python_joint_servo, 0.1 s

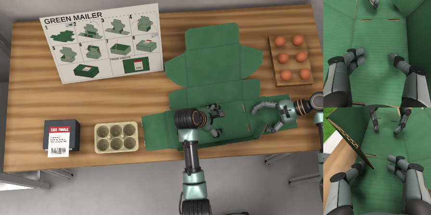R joints 33 14 68 68 -99 -4, 586 -161 27, 3 82 -57, 98 8 17, 47, tips 0 -33 145, 12 31 147, -12 31 147. L joints 40 -12 66 28 -97 8, 614 -10 22, 5 -61 -79, -99 4 -10, 55, tips 0 37 145, 12 -36 147, -12 -35 146. Torso joints 620. Base. Camera 330 278 1322, 28 -6 -96, -20 -98 0
right.servo_j([0.582, 0.247, 1.182, 1.187, -1.734, -0.075])
right.gripper.move(0.047)
right.move_thumb(0.000, -0.033, 0.145)
right.move_index(0.012, 0.031, 0.147)
right.move_middle(-0.012, 0.031, 0.147)
left.servo_j([0.693, -0.218, 1.150, 0.481, -1.685, 0.147])
left.gripper.move(0.055)
left.move_thumb(0.000, 0.037, 0.145)
left.move_index(0.012, -0.036, 0.147)
left.move_middle(-0.012, -0.035, 0.146)
torso.move(0.620)
base.move(0.000, 0.000, 0.000)

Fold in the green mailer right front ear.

right.servo_j([0.632, 0.182, 1.146, 1.099, -1.736, -0.105])
right.gripper.move(0.045)
right.move_thumb(0.000, -0.032, 0.145)
right.move_index(0.012, 0.031, 0.146)
left.servo_j([0.677, -0.220, 1.142, 0.465, -1.658, 0.128])
left.gripper.move(0.057)
left.move_thumb(0.000, 0.038, 0.146)
left.move_middle(-0.012, -0.036, 0.147)
torso.move(0.619)
